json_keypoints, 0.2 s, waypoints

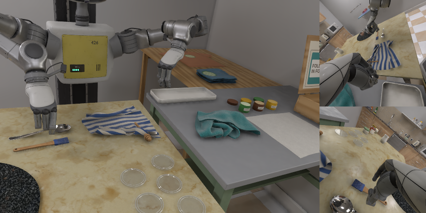R 609 -229 814, 0 0 -100, 100 3 0, 14, tips 16 30 122, 18 72 124, 7 48 77, -11 44 69. L 512 227 899, -4 6 -100, -52 85 8, 0, tips 18 -47 133, 26 -57 136, 6 -55 134, -11 -55 131. Base. Camera 1307 -284 1245, -76 48 -44, 48 87 13
{"right": {"points": [609.2, -229.9, 934.1, 592.5, -229.9, 814.1, 626.4, -228.9, 814.2], "thumb": [16.2, 29.9, 122.4], "index": [17.5, 72.3, 123.9], "middle": [6.6, 47.5, 77.4], "ring": [-10.8, 44.5, 68.9]}, "left": {"points": [516.9, 219.6, 1018.2, 506.9, 235.7, 899.3, 517.2, 218.7, 897.8], "thumb": [18.0, -46.5, 133.2], "index": [26.1, -56.5, 135.8], "middle": [6.0, -55.0, 134.3], "ring": [-11.2, -55.0, 131.4]}, "base": [0.0, 0.0, 0.000]}

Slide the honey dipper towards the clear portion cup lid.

{"right": {"points": [605.6, -148.8, 952.6, 590.2, -156.1, 832.7, 620.7, -141.8, 832.6], "thumb": [16.3, 29.5, 122.4], "index": [17.4, 72.2, 123.8], "middle": [6.6, 47.0, 80.4], "ring": [-10.8, 43.0, 71.3]}, "left": {"points": [503.8, 183.6, 999.5, 496.9, 199.7, 880.4, 503.4, 180.8, 879.2], "thumb": [18.1, -47.5, 132.1], "index": [24.6, -53.8, 135.4], "middle": [6.0, -54.8, 134.2], "ring": [-11.2, -55.1, 131.4]}, "base": [0.3, 0.0, 0.000]}
